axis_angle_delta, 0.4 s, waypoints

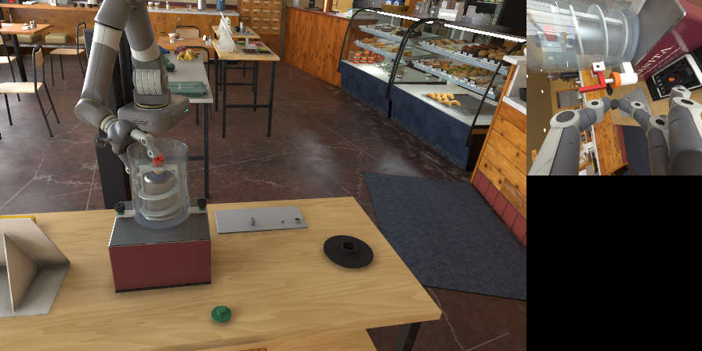R 260 -397 250, 87 -23 -43, -41 16 -90, 9, tips 0 -17 176, 30 103 174, 0 16 178, -30 95 176. Base. Camera 800 -1384 787, -16 87 -47, 97 21 6

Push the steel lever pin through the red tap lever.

position: -3.5 -7.5 0.7; rotation: 0.12 -0.64 -0.75 18.8; gripper: 0.0; thumb: 0.0 0.9 -0.3; index: 0.0 0.5 -0.3; middle: 0.0 -1.3 -0.6; ring: 0.0 0.0 0.0
base: 0.0 0.0 0.0
